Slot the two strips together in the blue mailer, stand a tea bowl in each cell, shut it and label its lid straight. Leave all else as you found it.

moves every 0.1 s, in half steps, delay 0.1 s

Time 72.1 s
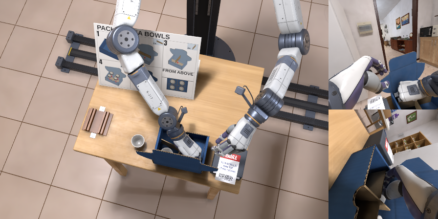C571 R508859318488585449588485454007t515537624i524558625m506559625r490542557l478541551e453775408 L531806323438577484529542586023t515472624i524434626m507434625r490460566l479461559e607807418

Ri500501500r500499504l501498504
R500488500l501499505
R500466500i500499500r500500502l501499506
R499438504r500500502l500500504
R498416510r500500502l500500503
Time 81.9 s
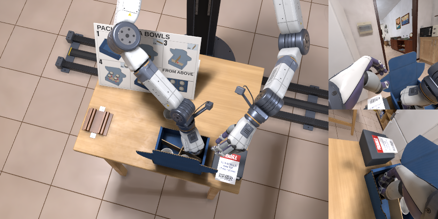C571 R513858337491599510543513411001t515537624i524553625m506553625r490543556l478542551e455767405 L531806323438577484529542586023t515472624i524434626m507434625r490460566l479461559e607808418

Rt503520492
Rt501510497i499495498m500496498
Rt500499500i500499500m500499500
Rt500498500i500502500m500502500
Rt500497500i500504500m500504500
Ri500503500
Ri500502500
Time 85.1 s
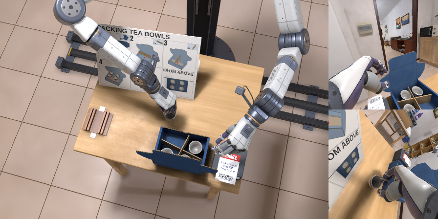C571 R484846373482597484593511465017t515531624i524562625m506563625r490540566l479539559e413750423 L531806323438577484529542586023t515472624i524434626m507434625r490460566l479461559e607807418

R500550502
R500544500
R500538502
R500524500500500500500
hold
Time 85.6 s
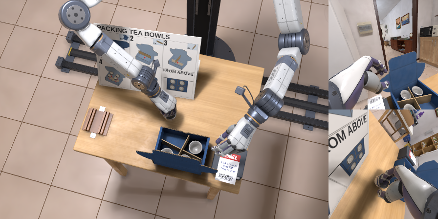C571 R484857373482597484593512465019t515530624i524563625m506564625r490540566l479539559e415758423 L531806323438577484529542586023t515472624i524434626m507434625r490460566l479461559e607807418

hold
hold
Rt500504500i500496500m500496500
hold
Ri500496500m500496500
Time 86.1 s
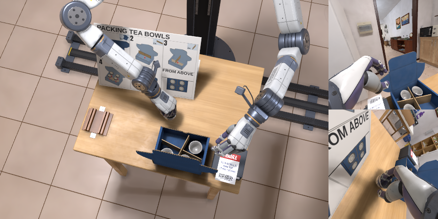C571 R484859373482597484593511465014t515532624i524561625m506561625r490540566l479539559e415759423 L531806323438577484529542586023t515472624i524434626m507434625r490460566l479461559e607807418

Rt500503500i500495500m500496500
Rt500503500m500496500
Ri500495500m500496500
Rt500503500i500495500m500496500
Rt500503500i500495500m500496500
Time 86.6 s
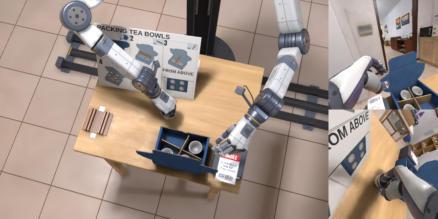C571 R484859373482597484593511465006t515535624i524556626m506556625r490540566l479539559e415759423 L531806323438577484529542586023t515472624i524434626m507434625r490460566l479461559e607807418

Rt499500500i500499500m499500500
Rt501508497i499497498m500497498r500500499
Rt502517494i498493497m500494497r500500497l500500497
Rt503521492i497491496m500491495
Rr500500497
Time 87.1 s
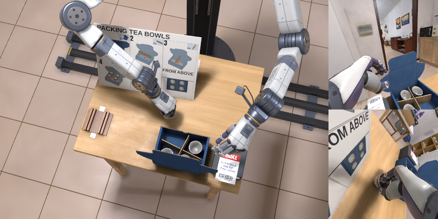C571 R484859373482597484593511465002t515537624i524553625m507555625r490540564l479540558e415759423 L531806323438577484529542586023t515472624i524434626m507434625r490460566l479461559e607807418

Ri498490496m499490495r500500497l501501498
Rl501501498
Rr500500497l501501498
Rt502520492r500501497l500500498
hold
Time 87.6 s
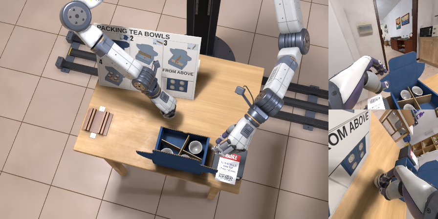C571 R484859373482597484593511465001t515537624i524553625m507554624r490540560l479541554e415759423 L531806323438577484529542586023t515472624i524434626m507434625r490460566l479461559e607807418

R498488498r500501497l500500498
R501464494
R504438480e502450490
R512418464t503518493m498490495r500501499l500501499
R516410448
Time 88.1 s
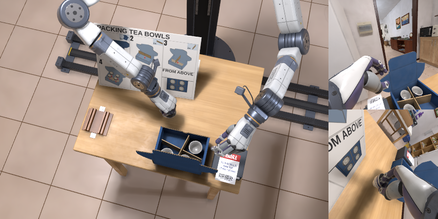C571 R484851371482597484593511465000t515539623i524553625m508554625r490541557l478541552e415755422 L531806323438577484529542586023t515472624i524434626m507434625r490460566l479461559e607807418

R520404441
R521418435r500502499
R522446429
R523480417
R527514408
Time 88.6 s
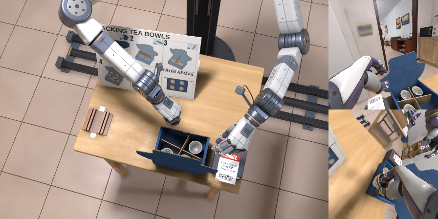C571 R489833356482597484593512465000t515538623i524553625m507554625r490543556l478542551e420744418 L531806323438577484529542586023t515472624i524434626m507434625r490460566l479461559e607807418

R524526421e555540467
R514520456
hold
hold
hold
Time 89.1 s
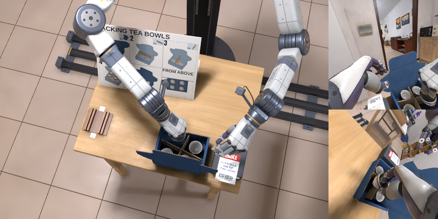C571 R493837344482597485593512465000t515538623i524553625m507554625r490543556l478542551e429751412 L531806323438577484529542586023t515472624i524434626m507434625r490460566l479461559e607807418

hold
hold
R500500498
R500500498
hold
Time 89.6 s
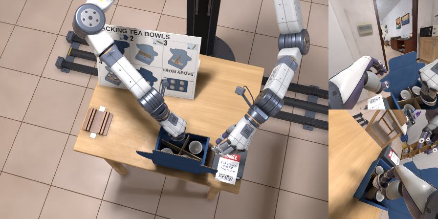C571 R493837344482597484593512465000t515538623i524553625m507554625r490543556l478542551e429751412 L531806322438577484529542586023t515472624i524434626m507434625r490460566l479461559e607807418

hold
Rt504518493m498489494
hold
R500504500 L497494497502500500500
R500526500 L482464488509500498500
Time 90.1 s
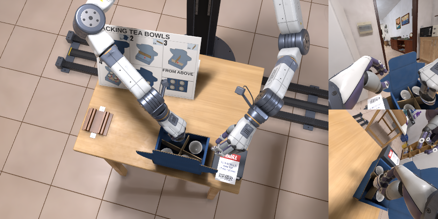C571 R493837343482597484593512465000t515538623i524553625m505554625r490543556l478542551e429751412 L531806322438577484529542586023t515472624i524434626m507434625r490460566l479461559e607807418

R500554500 L463434475517502496500
R498572500 L443422460528502494500
R498574498e519546496 L430436449535502491500
R498564498e519538496 L424472446539502490500
R500552498 L430504449537502490500
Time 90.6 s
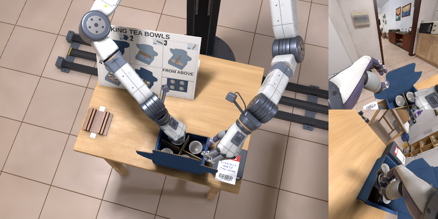C571 R493850343482597485593512465000t515538623i524553625m505554625r490543556l478542551e432759411 L520793315441580500532523592023t515472624i524434626m507434625r490460566l479461559e597796405

R498542500 L454516469524500493500
R500534498 L478508487509500496500
R500522500
hold
Rt502521492m500492496
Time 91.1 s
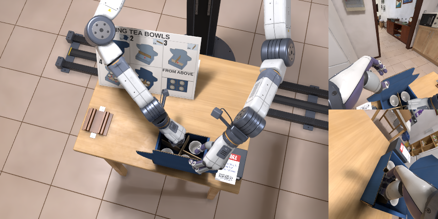C571 R492858343482597484593511465001t516537624i524552625m505552624r490543556l478542551e435766411 L512795310444582512533509594023t515472624i524434626m507434625r490460566l479461559e585784396

hold
R500504500
hold
L500504500
R500502500 L490518500
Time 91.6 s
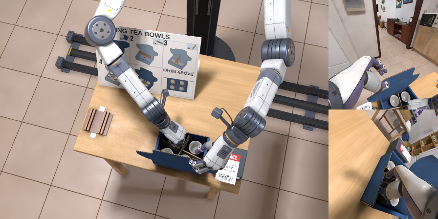C571 R493858343482597484593511465001t516536624i524552625m505552624r490543556l478542551e435766411 L512795310444582512533509594023t515472624i524434626m507434625r490460566l479461559e585785396

Rm500493497 L477536501
R498502498 L472540504
L476534505
L487518503
hold
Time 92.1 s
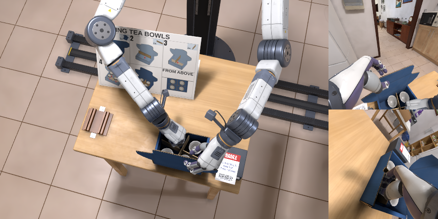C571 R493858343482597484593511465001t516536624i524552625m506552624r490543556l478542551e435766411 L508802311444582512533509594023t515472624i524434626m507434625r490460566l479461559e582787397

L498502498
Rt501521491
hold
Lt500494500i500506500m500505500
hold
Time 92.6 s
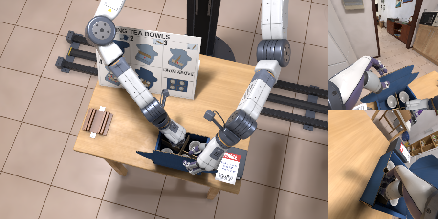C571 R493858343482597484593511465001t516536624i524552625m506552624r490543556l478542551e435766411 L507802311444582512533509594023t515472624i524434626m507434625r490460566l479461559e582787397

Li500506500m500505500
Lt500496500i500506500m500505500
Lt500496500i500506500m500505500
Rt500521492m500494497 Lt500496500i500506500m500505500
Lt500496500i500507499m500505500
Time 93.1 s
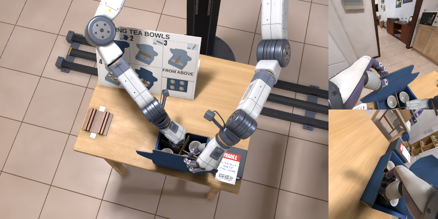C571 R493858343482597484593511465001t516536624i524552625m506552624r490543556l478542551e435766411 L507802311444582512533509594006t515464624i524444626m507443625r490460566l479461559e582787397

Lt500496500m500505500
L503504507489500504500t500497499i499503499m500501499
L506506518467500509500t501490497i498505498m499503498r500500498l500500499
L509510531448500513500t502483493i497509496m499505496r500500497l500500497e561580557
L510512537439500515500t502482493i497511496m499506497e561584567
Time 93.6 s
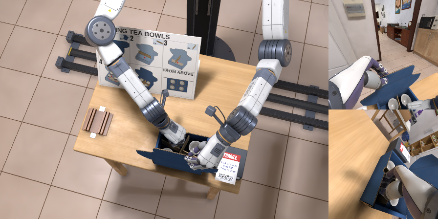C571 R493858343482597484593511465001t516537624i524552625m506553624r490543556l478542551e435766411 L508803312441581501532522592000t515461624i524446626m506447624r490460565l479461559e584791400

L510516539439500517500i497513495m500506497r500500497e553578572
L508522537439500517500r500500497l501499498e546568570
L507526534439502517500t500485494i497515494l501499498e555546558
L505530534439502515500r500500497l501499498e570514534
L504534530444500514500l500500498e586472499
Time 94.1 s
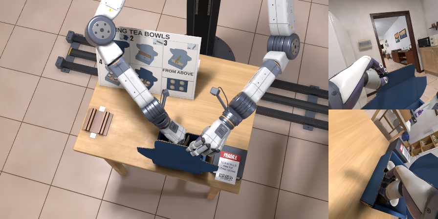C571 R493858343482597484593511465001t516537624i524553625m506553624r490543556l478542551e435766411 L510804320432563464526567569000t517460624i525445627m507448624r491460561l479460555e597808415

L505540524450498513500i496514495r499499497l500500498e580446475
Rt499521491i497491496 L507542514454498512500e550448468
L507546516450500511500t497487495i495517493l500499498e517470479
L506552518446502512500
L507568516442500513500t496489496m499508496r500499499
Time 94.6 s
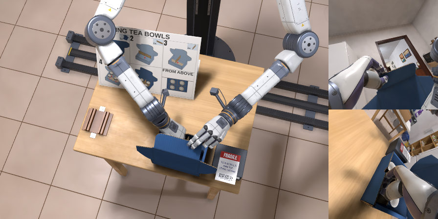C571 R493858343482597484593511465001t515537624i523553625m506553624r490543556l478542551e435766411 L511809325427535442516592535000t518457623i523444627m507447624r490459557l479459552e610801413

L507584516442500513500
L503576513455502510500
L503546507t498486494i499513495r500499499l500499499
hold
Lt499484493i499510496r500499499
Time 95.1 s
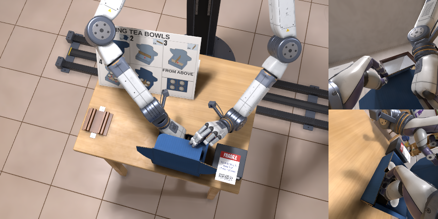C571 R493858343482597484593511465001t515537624i523553625m506553624r490543556l478542551e435766411 L512821328424507435508600501000t515461624i523448626m507447624r490458556l478458551e597805412

L500506498500500498500
hold
hold
L500502498500500500500
hold
hold
